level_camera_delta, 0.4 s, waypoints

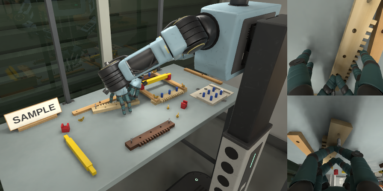R -87 600 989, -41 87 -29, 63 3 -78, 0, tips 17 -7 131, 19 3 129, -19 8 131, -19 -3 131. L -122 621 955, 0 100 0, -62 0 78, 112, tips 18 67 131, 19 -66 131, -19 -66 131, -19 51 136. Base. Camera 641, 0 50 86, 100 -1 0

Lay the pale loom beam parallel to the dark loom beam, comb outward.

R501516499497500499500t501512496i500490496m500487494r500513494 L492503506505497488488t501482505i500500500m500500500r500540477 B500500500
